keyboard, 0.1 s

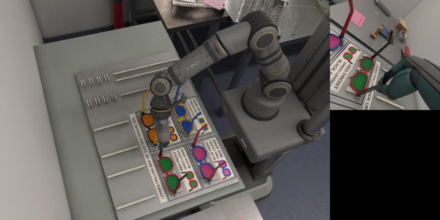R 74 962 458, 0 100 -1, 7 -1 -100, 0, tips 11 32 103, 14 42 105, 5 38 53. Base. Camera 1088, 7 85 52, 100 -9 0

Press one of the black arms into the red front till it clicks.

> r2
